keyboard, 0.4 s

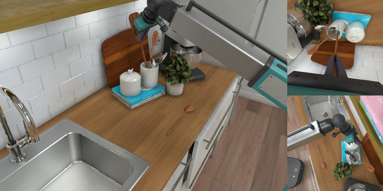R -6 356 1074, -22 74 64, -80 24 -55, 10. Camera 692, 1 55 84, 100 -3 0

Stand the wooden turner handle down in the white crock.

> d1 f10 s1 x9
